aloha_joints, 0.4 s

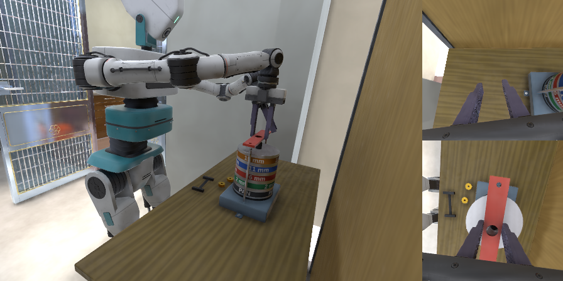R joints 95 -3 -79 50 -93 101 -31, 548 22 1027, -1 1 -100, 99 -10 -1, 40. L joints 66 50 -54 107 -124 91 49, 573 273 1000, 50 3 -87, 6 -100 0, 42. Torso joints 375. Base. Camera 657 -741 1224, -34 89 -30, 92 38 7
[1.153, 0.875, -0.943, 1.863, -2.159, 1.595, 0.847, 0.33, 1.652, -0.057, -1.375, 0.869, -1.624, 1.767, -0.538, 0.31, 0.375, 0.000, 0.000, 0.000]

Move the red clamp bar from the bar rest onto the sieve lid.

[1.153, 0.876, -0.942, 1.864, -2.158, 1.594, 0.847, 0.33, 1.656, -0.071, -1.380, 0.841, -1.631, 1.762, -0.547, 0.23, 0.375, 0.000, 0.000, 0.000]
